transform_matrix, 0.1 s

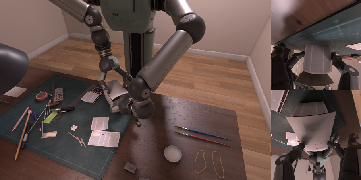R 485 92 105, 32 38 -87, -76 65 0, 63, tips 0 -41 145, 23 94 137, 0 40 147, -23 87 141. L 517 128 36, -50 -61 -61, 77 -64 0, 68, tips 0 49 145, 23 -87 140, 0 -37 147, -23 -87 140. Camera 984 374 575, -71 -27 -65, -34 94 -2
right matrix: -0.563 -0.760 0.324 0.485 -0.658 0.649 0.381 0.092 -0.500 0.001 -0.866 0.105; gripper: 0.063; thumb: 0.000 -0.041 0.145; index: 0.023 0.094 0.137; middle: 0.000 0.040 0.147; ring: -0.023 0.087 0.141
left matrix: 0.394 0.770 -0.502 0.517 0.471 -0.638 -0.609 0.128 -0.789 0.004 -0.614 0.036; gripper: 0.068; thumb: 0.000 0.049 0.145; index: 0.023 -0.087 0.140; middle: 0.000 -0.037 0.147; ring: -0.023 -0.087 0.140

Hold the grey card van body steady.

right matrix: -0.569 -0.755 0.327 0.486 -0.654 0.656 0.377 0.089 -0.499 0.001 -0.867 0.100; gripper: 0.048; thumb: 0.000 -0.036 0.145; middle: 0.000 0.033 0.146
left gripper: 0.054; thumb: 0.000 0.044 0.145; middle: 0.000 -0.029 0.146
